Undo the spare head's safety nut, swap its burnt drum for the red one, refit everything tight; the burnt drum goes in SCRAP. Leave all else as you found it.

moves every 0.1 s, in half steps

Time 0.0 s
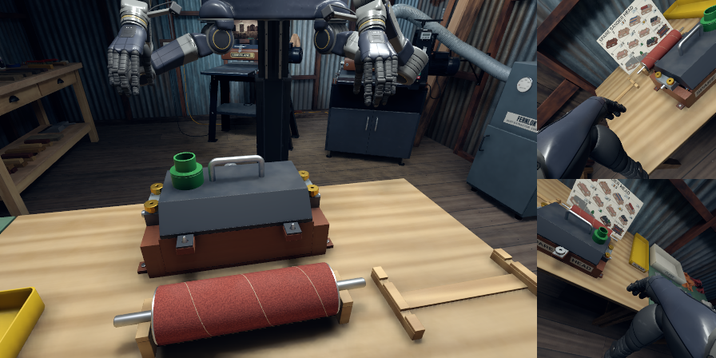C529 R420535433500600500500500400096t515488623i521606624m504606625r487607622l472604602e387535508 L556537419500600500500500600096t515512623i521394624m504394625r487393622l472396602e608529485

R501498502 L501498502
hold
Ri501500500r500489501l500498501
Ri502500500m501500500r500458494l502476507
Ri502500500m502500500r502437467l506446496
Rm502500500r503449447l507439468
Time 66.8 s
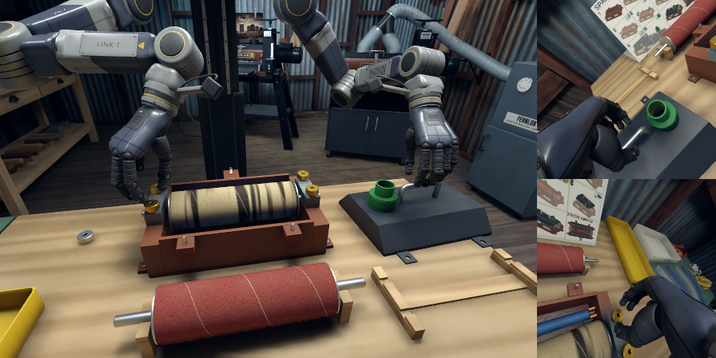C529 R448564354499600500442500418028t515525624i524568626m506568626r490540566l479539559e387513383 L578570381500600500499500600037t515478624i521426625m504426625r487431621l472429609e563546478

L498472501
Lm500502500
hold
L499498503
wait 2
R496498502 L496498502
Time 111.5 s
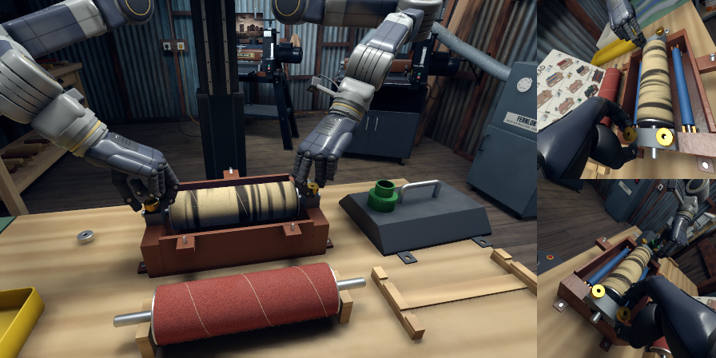C529 R447570353500600501596500528028t515526624i524568625m506569625r490539564l478538558e368513395 L522570367501600499578500563027t514474624i524432625m506432625r490460561l478459555e587498443

R500500504500578500500 L496500502500580500500r500500502
R499500503500586500500r500501501 L497498503500586500500m500499500r500500502
R499498503500582500500r500501501l500501501 L498498501498582501500r500500502l500500501
R500498504500576500500 L500498500497576499500r500500502e465502437
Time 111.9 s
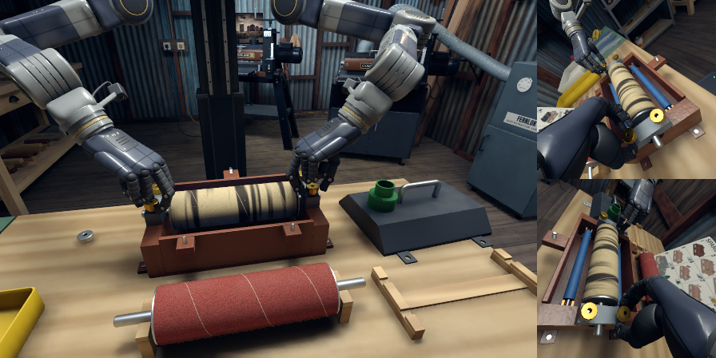C529 R447570353500600501595501469028t515526624i524568625m506569625r490540565l479538559e359512403 L522570367500600499600500507028t514474624i524432625m507432625r490460563l478459557e581507434

R502498504500572500500e491502513 L499500503499574498500r500500503l501502502
R502498504500574500500 L501500502499574498500r500500502l501502502
R502500504500576500500 L501500502499576498500
R501498502500580500500 L500498500501580497500e443486431
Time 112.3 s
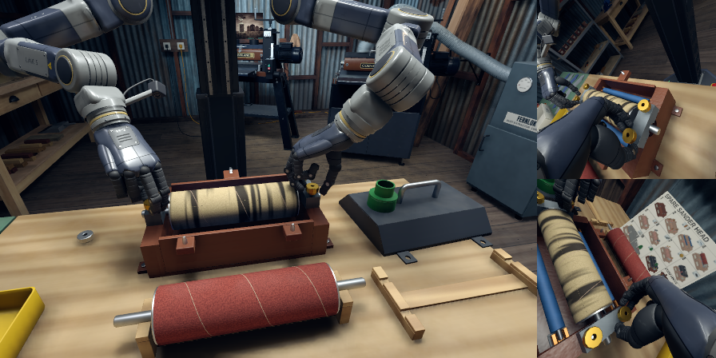C529 R447570354500600501564501423028t515526624i524568625m506569625r490540566l479539560e358516406 L522570367500600498588499452028t514474624i524432625m507431625r490460566l479461559e572505421

R500498500498592501500 L498498501501592497500e432478427
R500498500498604501500 L498500501499602498500
R500498500500610500500e596560459 L499500503499608498500e429476440
R501500502501608502500 L501498502499606498500
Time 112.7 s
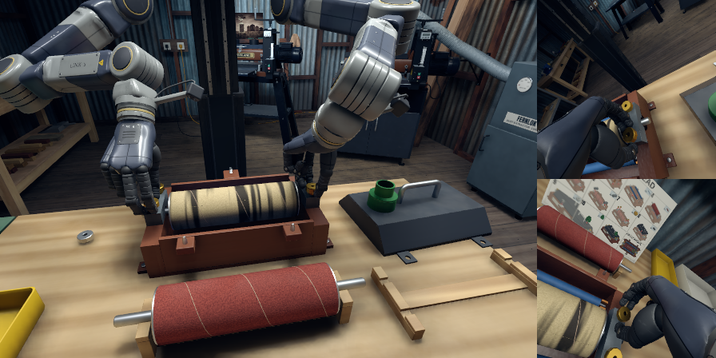C529 R448570354502600500494501400028t515526624i524568625m506569625r490540566l479539560e373530402 L521570367499600498531499405028t514474624i524432625m507431625r490460566l479461559e558501407

R501500502502598504500e602532458 L501498502500596500500e449478466
R502500504502578504500t500503500i499495500m500495500 L499500503500574500500t501496500i500505500m500504500
R500500504499540503500 L499500503499538498500
Rt500503500i500495500m500495500 Li500505500m500504501
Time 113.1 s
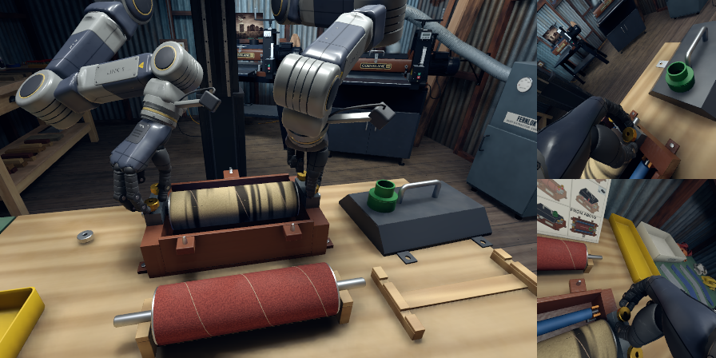C529 R448570353501600499443500418023t515528624i524565626m506566626r490540566l479539560e389535396 L521570367499600499478499402023t515471624i524434626m507434625r490460566l479461559e551497402

R499500503t500503501i500500499m500501500 Lt500497500i500500499m500499500
R499500503503498501500i500501500m500501500 L499498503500498500500t500501500i500502499m500501499
Rt500504500 Lt501494498i499505498m500504498r500500499l500500499
Rt500502499i500499500m500498499 Lt501488497i499509498m499507498r500500497l501500497
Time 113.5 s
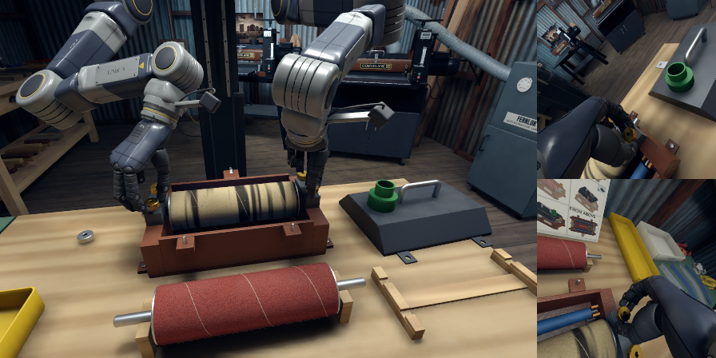C529 R448570354501600500443501418022t515530625i524566626m507566626r490540566l479539560e389535396 L521570367499600499478499402021t515471624i524435625m507435625r490460566l479461559e551497402

R499498503500490500500t500506498i499496499m500496499r500500499l500500499 L499498503500490500500t501484496i499510498m499508498
R498498501500458500500t501510497i499493498m500494498r500500497l501500497e458486508 L499498503500458500500r500500497l501499497
R498498501500426500500t501511497i499493498m499494498 L499496503500426500500m500508497r500500497l501499497e524514515
R499496503499406498500t501512496r500500497l501501497 L500496504499406503500t502485495i498510497r500500497
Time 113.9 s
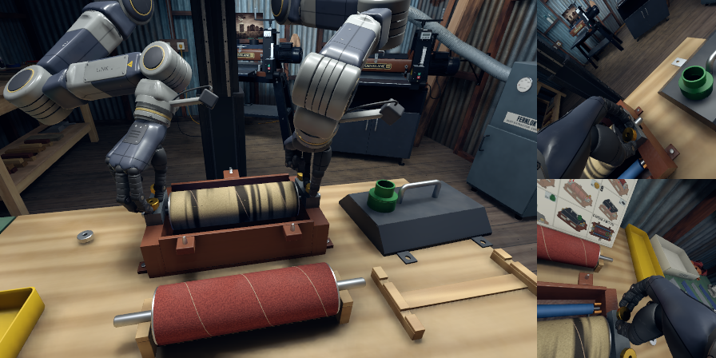C529 R448570353500600501470501405019t515530624i524564625m506564625r490540564l479539557e380532398 L521570367500600499508499400018t514469624i525437625m506436625r490460562l479460555e554499404

R499496503499396498500t501514496i499494498m500494498r500500497l501500497e403456542 L502496504499396503500r500500497l500500498e559520544
R499494503499392498500t501516495i499493498l500500498 L502496504501392502500
R499494503499394498500i499492498m500493498r500500497l500500498e426430525 L501496502500396500500i498509497r500499497l500500498e566518564
R499496503499406498500m500493497l500500498 L501494502500408500500
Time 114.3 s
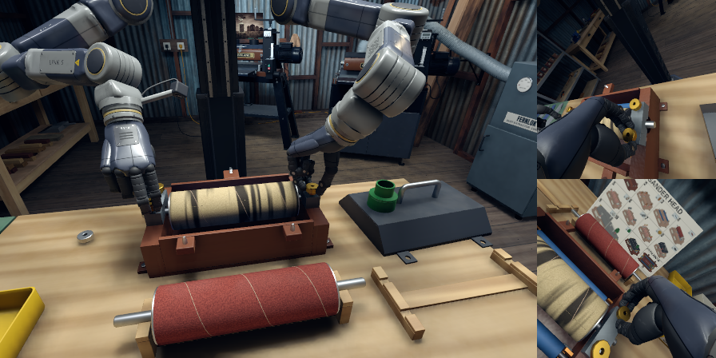C529 R447570354499600501547501412018t515532624i524565625m506565625r490540560l479539555e361521406 L522570367500600499577499436018t515469624i524437625m506436625r490460559l479460553e568504416

R499496503501418497500r500501497l500501498 L502494504498418501500e553512564
R501496502501422497500m500492497l500501498 L500496504498422501500r499499499l500499499
R500496500499426498500e499456478 L500496504499426503500e539506562
R500496500499428498500r500501498l500501499 L500498504501428502500
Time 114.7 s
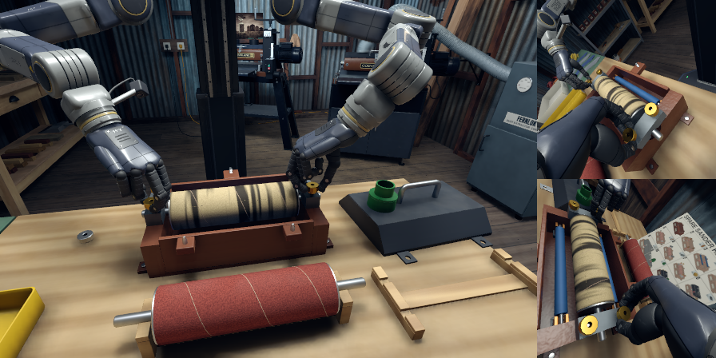C529 R447569354499600501589501454018t515532624i524565625m506565625r490541558l478540552e357508403 L522569367500600498600500491018t515469624i524437625m506436625r490459557l479459552e579506431

R500498500500424500500 L500498504500424500500r500499499l500499499e532492556
R500498500500414500500e539510460 L499500503500414500500e531478554
R501498502501412497500r499501499l500501499 L500498500500414500500e526440532
R501496502501432497500 L498498501499434503500e513418505
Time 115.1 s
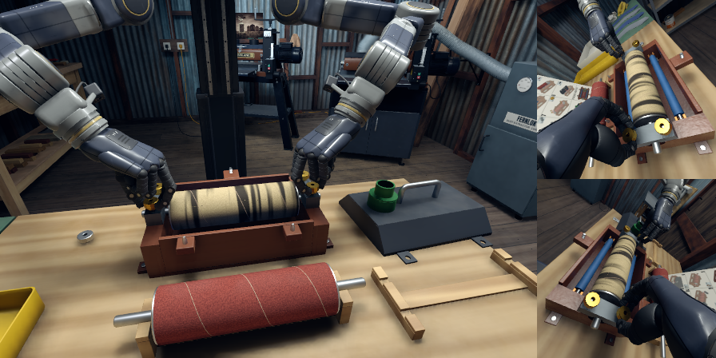C529 R447569353499600501599500514018t515532624i524564625m506565625r490542556l478541551e364509396 L522569367502600500586499551018t515469624i524437625m506436625r490458556l478458551e586499441

R501498502499454498500 L499498503499454503500e503414488
R498500501498462501500 L499498503498462501500e493414479
R498498501500464500500 L499498503500464500500
R501498502500464500500 L499498503500464500500e482444475
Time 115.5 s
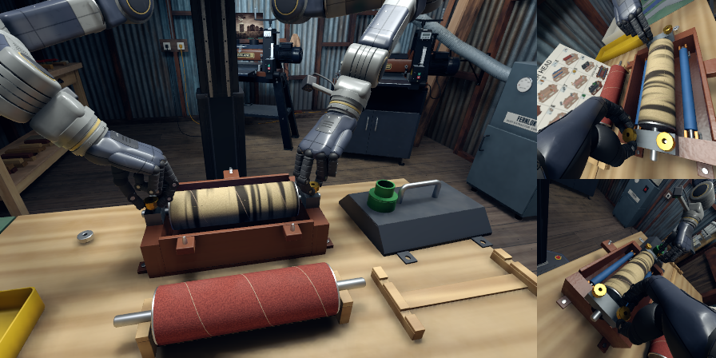C529 R447569353500600501589500545018t515532624i524564625m506565625r489542556l478542551e371509391 L522569367501600499566500575018t515469624i524437625m506437625r490458556l478458551e585480438

R501500502500464500500 L497500503500462500500
R501498502498460501500e538490472 L497500503501460502500
R501498502500456500500 L497498503501456502500
R501498502500456500500 L501498502500454500500t502487497i498508498m500506498r500499499
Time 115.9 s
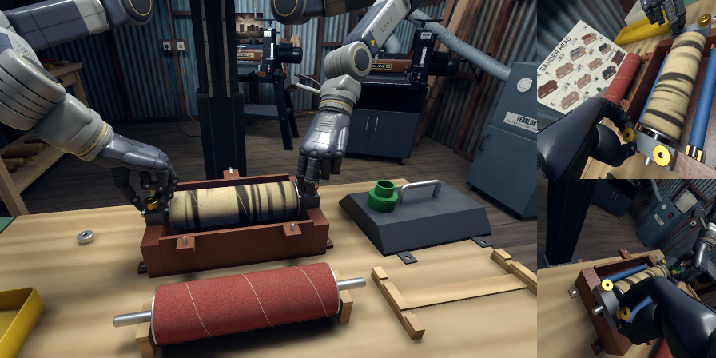C529 R447569353500600501571499570018t515532624i524564625m506565625r489542556l478542551e379508385 L521569368501600500541500591018t515469624i524437625m506437625r490458556l478458551e585481437

R501498502500456500500 L501498502498454501500t502486496i498509498m500507498
R499498503498446501500e555484471 L498500501500444500500m500506498e498568495
R499500503498422501500 L498500501500418500500i499510497e478572466
R501500502500400500500 L498498501500398500500t502485495m500507497
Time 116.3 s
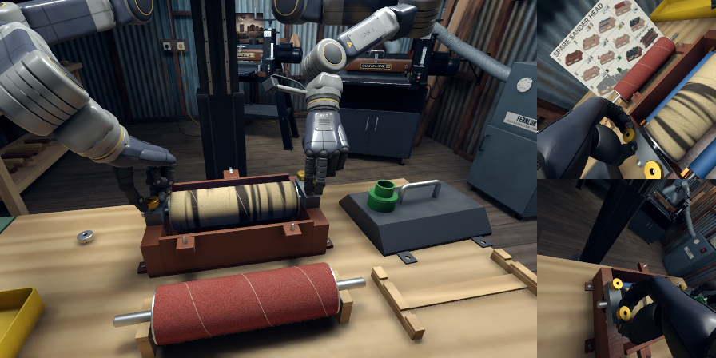C529 R447569353500600500533500594018t515532624i524564625m506565625r489542556l478542551e390505380 L521569368500600500496500600018t515470624i524437626m506436625r490457556l478458551e584496436

R501498502500392500500e591476472 L498498501500392500500e445572426
R501498502498396501500 L498500501500396500500
R499498503498406501500 L496500502500406500500e432550432
R500498504501428502500 L497500503502426499500
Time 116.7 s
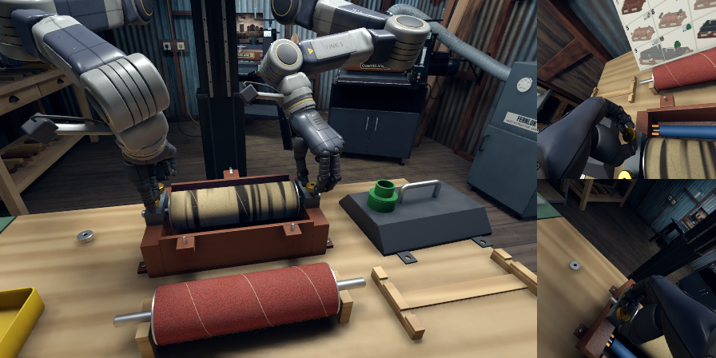C529 R448569353500600500458500591018t515532624i524564625m506565625r489542556l478542551e405500375 L521569367499600499427500568018t515470624i524437626m506437625r490457556l478458551e571510422

R499496503501464502500 L497498503502462499500
R499498503500490500500
hold
hold
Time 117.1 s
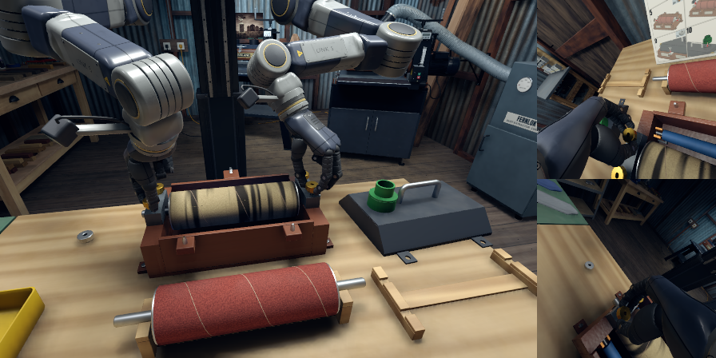C529 R448569353500600500443500582018t515532624i524564625m506565625r489542556l478542551e407499375 L521569367500600500417500555018t515470624i524437626m506437625r490457556l478458551e568513419

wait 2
L498498501
hold
Rt502514496i498491497r500501500 L498498501
hold
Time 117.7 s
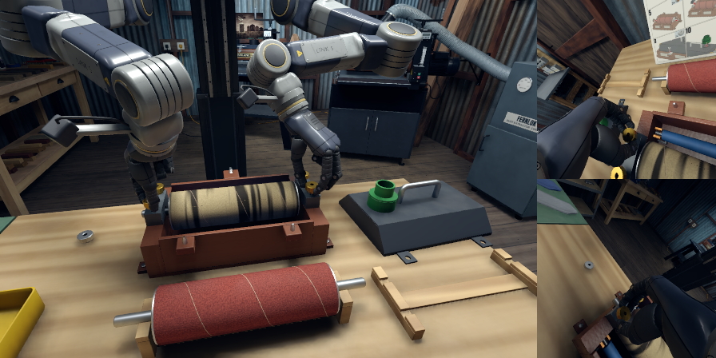C529 R448569353500600500444500583018t515531624i524564625m506564625r490543556l478542551e407499375 L521569367500600500417500555018t515470624i524437626m506437625r490457556l478458551e567513419

hold
L499502503t501487496i498508497m500506498
L499504503500504500500t501494499i499504499m500502499
L499502503499524498500t500501500i500499500m500499500
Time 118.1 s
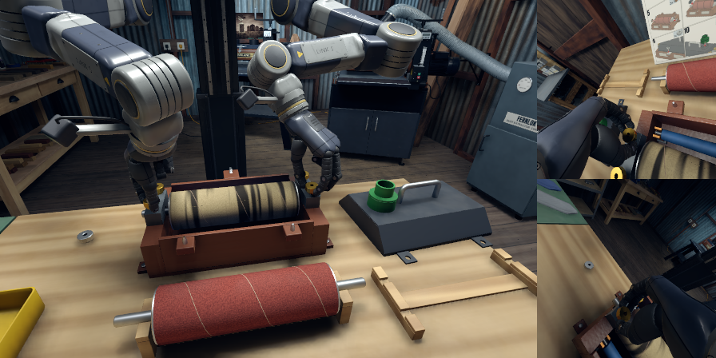C529 R448569353500600500444500583018t515531624i524564625m506564625r490543556l478542551e407499375 L521570367500600500419500558019t515470624i524437626m507436625r490457556l478458551e568513419

L499500503499552498500t500502500i500498500m500498500e536472527
L501498502500578500500t500503500i500497500m500497500
L501498502500594500500t501503500i500497500m500497500e565446565
L502498504500602500500m500498500
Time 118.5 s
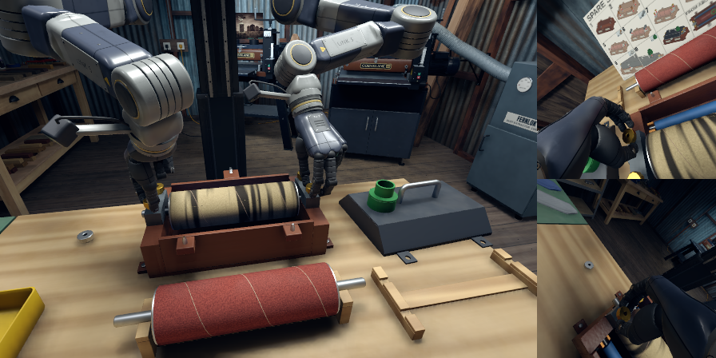C529 R448569353500600500444500583018t515531624i524564625m506564625r490543556l478542551e407499375 L521570367501600500468500595026t515474624i524433626m507433625r490457556l478458551e578505428

L500498504500602500500t500501500i500497500r500501502l500501501e548430564
L499498503498596501500r500502506l500502505
Re503500501 L499500503500588500500i499499500r500501504l500502504e510400513
L501498502500572500500r500503504l501501506
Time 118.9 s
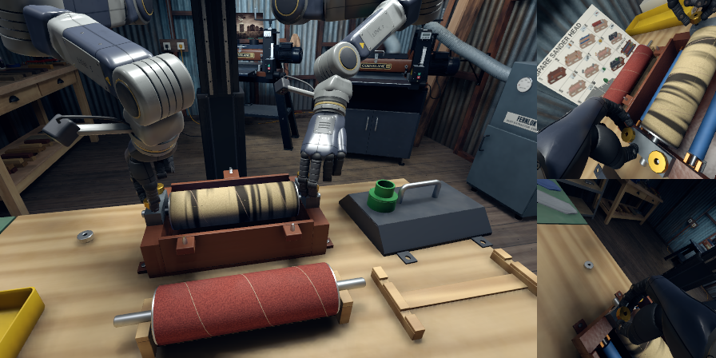C529 R448569353500600500444500583018t515531624i524564625m506564625r490543556l478542551e407499375 L522570368502600500536499593028t515474624i524431626m507432625r490459560l478460555e585487438

L501494497499552503500r500501505e481414478
L501496497499538503500l501501502e483450481
L499498498497534499500l500500502e499496498
L500498500497536499500r500500502e514546516
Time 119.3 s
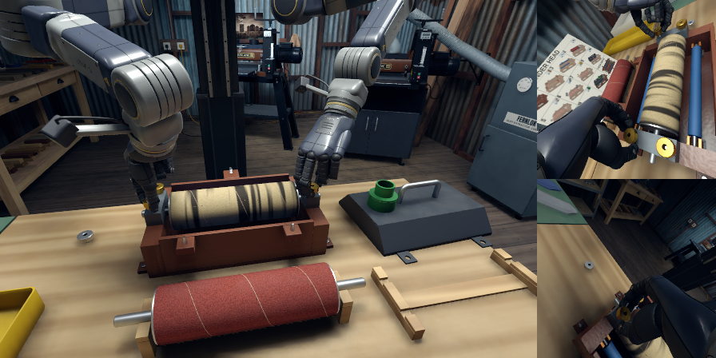C529 R448569353500600500444500583018t515531624i524564625m506564625r490543556l478542551e407499375 L522570367501600499562500578028t515474624i523432626m507432625r490460565l479461559e583476435

Re507494497 L499498503500536500500r500500501e523580527
L497498503500548500500e518610531
L499498503500564500500e502628519
L499500503500572500500t500497500i500504500m500503500e485608496
